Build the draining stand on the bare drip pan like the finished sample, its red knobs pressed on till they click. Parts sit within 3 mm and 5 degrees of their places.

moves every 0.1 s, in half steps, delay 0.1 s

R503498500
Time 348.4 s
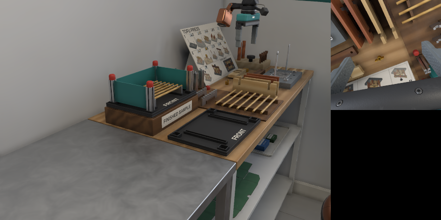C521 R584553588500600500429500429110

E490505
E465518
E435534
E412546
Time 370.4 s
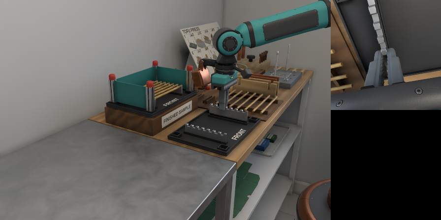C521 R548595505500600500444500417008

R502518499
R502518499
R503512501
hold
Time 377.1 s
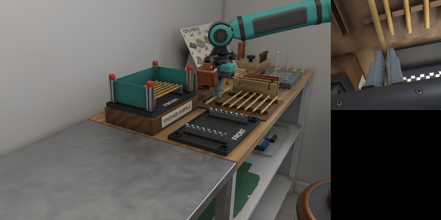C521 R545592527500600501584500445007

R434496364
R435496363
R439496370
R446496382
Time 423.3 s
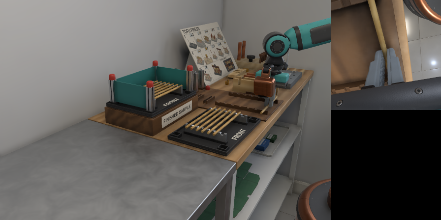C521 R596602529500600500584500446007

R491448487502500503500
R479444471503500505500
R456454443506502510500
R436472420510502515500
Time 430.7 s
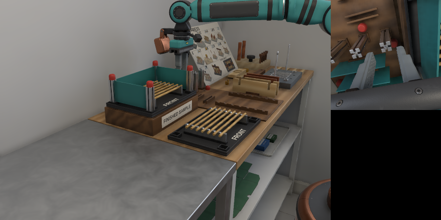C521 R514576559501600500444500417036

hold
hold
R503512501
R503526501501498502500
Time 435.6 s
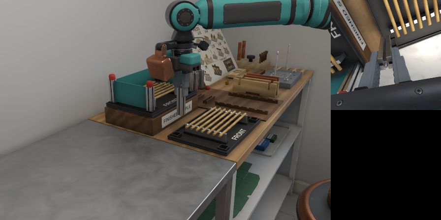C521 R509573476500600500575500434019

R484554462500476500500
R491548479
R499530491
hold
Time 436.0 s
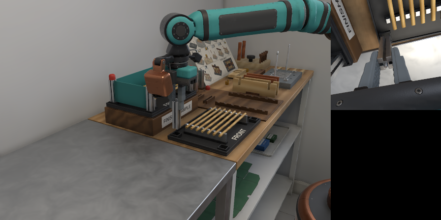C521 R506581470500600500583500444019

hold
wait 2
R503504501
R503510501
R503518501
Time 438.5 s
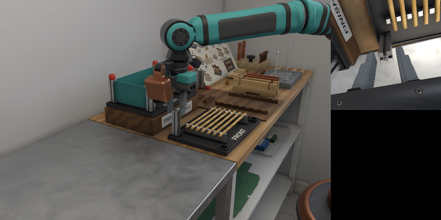C521 R506583469499600500583500444032

R510392558
R516410588
R519434615
R523458631
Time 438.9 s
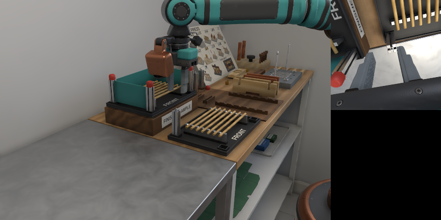C521 R507567477499600500583500444036

R524474640
R527484644502498499500
R528486645
R526486646
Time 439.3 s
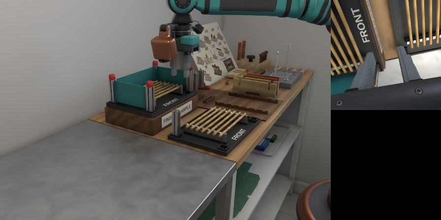C521 R510562497499600499583500444036

R525486647
R525484647
R526486645
R526486645
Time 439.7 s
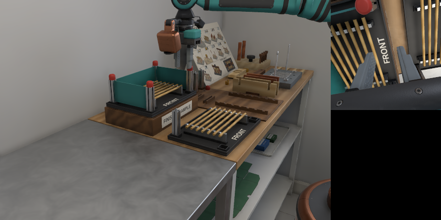C521 R514560520500600499584500445036

R526486645
R526486645
R526490645
R525496644
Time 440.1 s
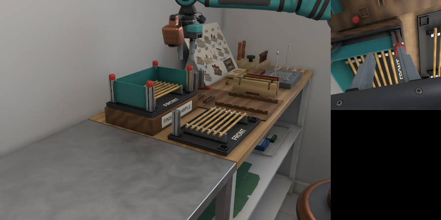C521 R517558543500600499584500445036

R523514633502498499500
R521538615
R518566589
R513588561
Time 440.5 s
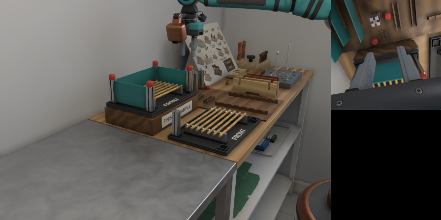C521 R520560564500600500584500445036

R508590535
R505576516
R503552505
hold
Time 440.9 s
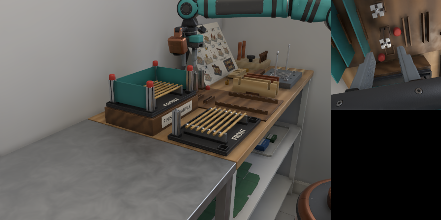C521 R522574572501600500584500446036

R503510501
hold
R503498501
hold
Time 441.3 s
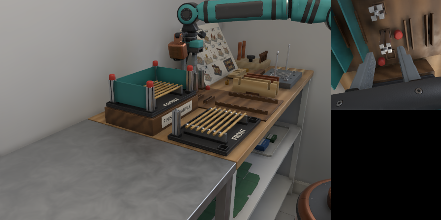C521 R522577572500600500584500446036

hold
R503510501
R503524501499500503500
R503542501
R503548501
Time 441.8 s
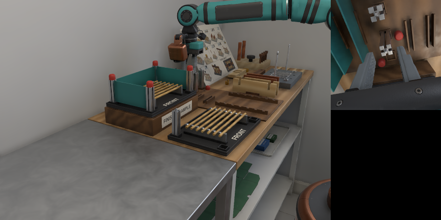C521 R522580572500600500584500446036

R504548500
R503540501
R504526500
hold
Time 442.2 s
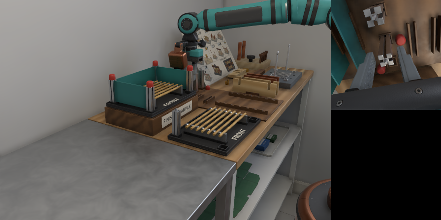C521 R522587572499600500584500446036

hold
R502500499
R502498499500500500464
hold
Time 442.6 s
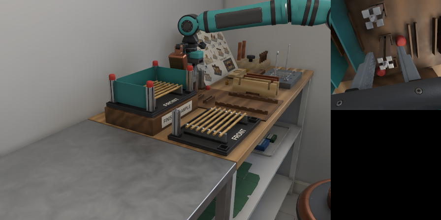C521 R522588572499600500584501446033

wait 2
R503494501
R503482501
R503462501
R504430500
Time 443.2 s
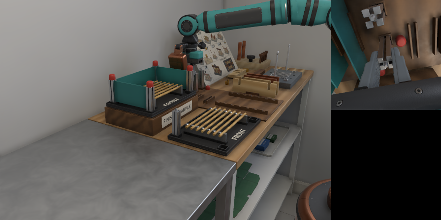C521 R522588572500600500584500446019

R504404495
R509386485
R515386471
R525410450
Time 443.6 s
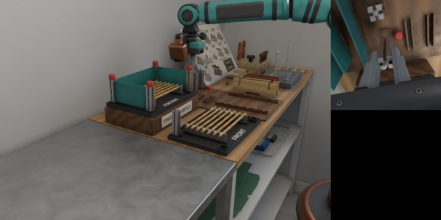C521 R522576571499600500584500446019

R532440432
R539470406
R543490386
R543500372
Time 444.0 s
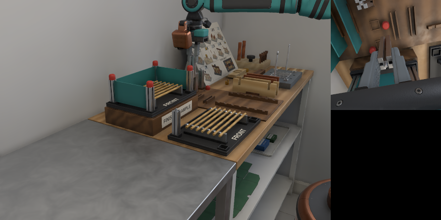C521 R526565562500600500584501446019

R541506364
R536508360
R532508358
R526506357497502499500
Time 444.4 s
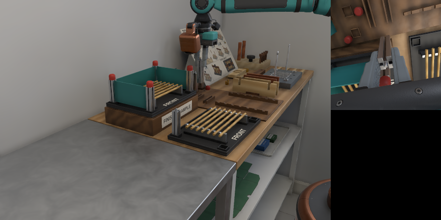C521 R532566542499600501584501446019

R522506357
R519508357
R515508356
R514506354
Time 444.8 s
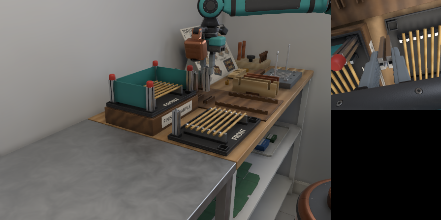C521 R535568520500600500584500445019

R512506355500500500500
R511508356
R511508356
R509508355
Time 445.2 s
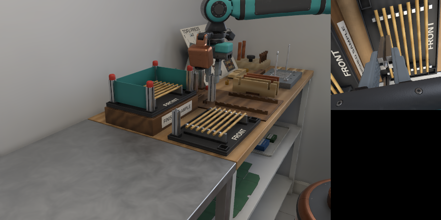C521 R537569497500600500583500445019

R510506355
R509506355
R511506356498502501500
R510510359
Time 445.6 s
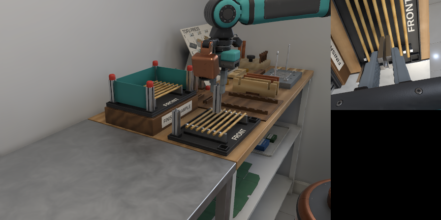C521 R538571475500600501583500445019

R508518367
R506536390
R505550417
R505554451
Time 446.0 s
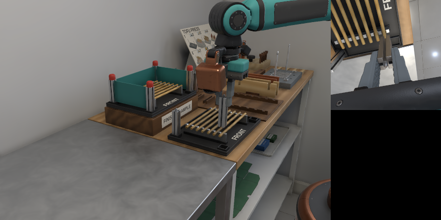C521 R539574454500600500583501444019

R505548475
R505532489
hold
hold
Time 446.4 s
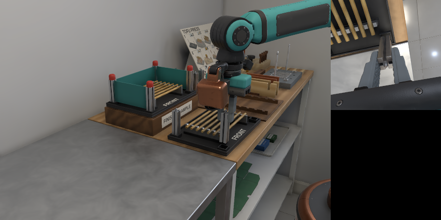C521 R539582447500600500583500444019

hold
hold
R502504499
R500510500
R499518498
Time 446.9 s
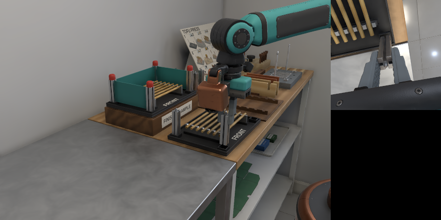C521 R539583447500600500583500444019

R500522500
R502522499
R503520501
R503514501
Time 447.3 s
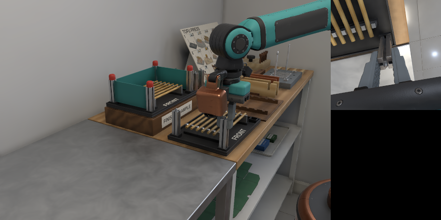C521 R539586447500600500583500444019

hold
hold
R503500501502500499500
hold
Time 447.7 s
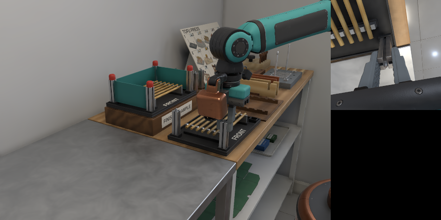C521 R539588447499600500583500444019

hold
hold
R504500499500500500513
hold
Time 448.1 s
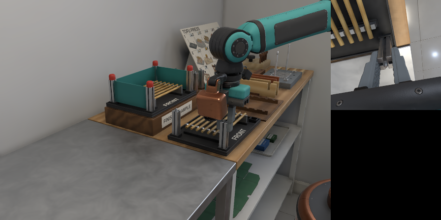C521 R539588447500600500583500444019

hold
hold
R503494501
R503480501
R503462501
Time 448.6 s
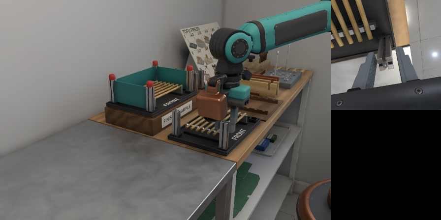C521 R539588447500600500583500444032

R502442503
R503430508500500500504
R503436529
R505454554
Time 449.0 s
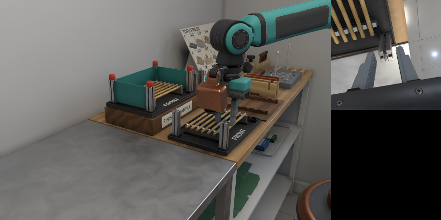C521 R539582448500600500583500444036

R509470588
R509482614
R511484635
R511486645
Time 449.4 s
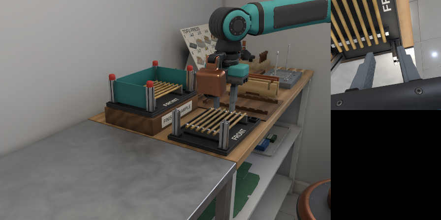C521 R540576458500600500583500444036

R510488648
R508488649501498502500
R507488650
R505488651
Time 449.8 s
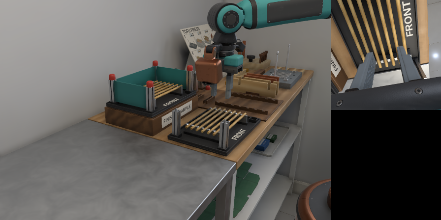C521 R541574481500600500583500444036

R501486650
R498486650
R495486649
R494488650
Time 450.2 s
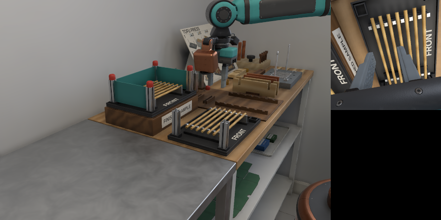C521 R541573504500600500583500445036

R494488650502498499500
R491488650
R488486649
R485486649
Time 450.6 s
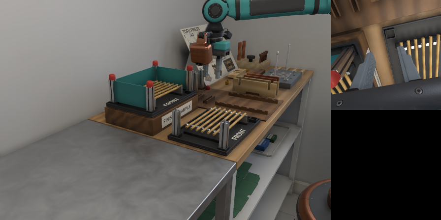C521 R539571528500600500584500445036

R481488648
R480488649
R477488648
R476488647
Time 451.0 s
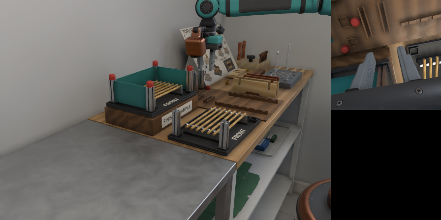C521 R536570551500600500584500446036

R476490644
R478498636
R483518613
R486538585
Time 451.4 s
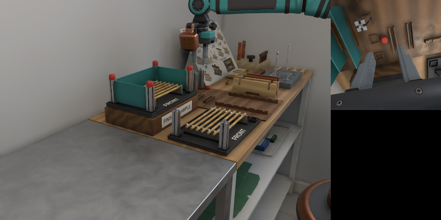C521 R532568573500600500584500446036

R492548553
R497546528
R500530512
hold
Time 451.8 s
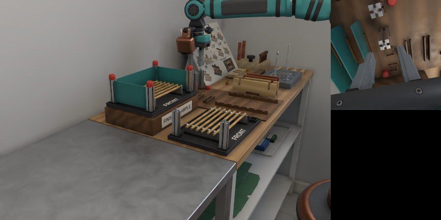C521 R530575584500600500584500446036

hold
R503500501
hold
hold
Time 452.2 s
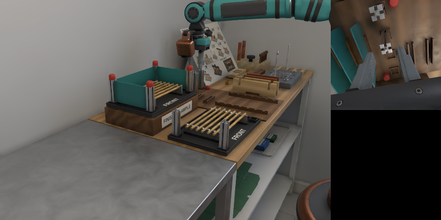C521 R530577585500600500584500446036

R503510501
R503526501
R503542501
R503550501498498501500
R503550498
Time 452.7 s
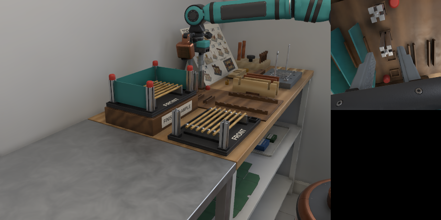C521 R530581585500600500584500446036

R503542498
R503526498
R503512501
hold
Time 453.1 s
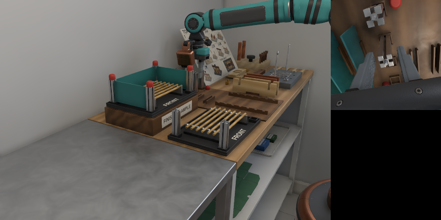C521 R530588585500600500584500446036

hold
R503498501500500500464
hold
hold
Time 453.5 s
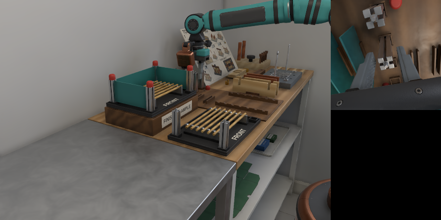C521 R530589585500600500584500446026

hold
R502490499
R502474499
R503448498
R503418498
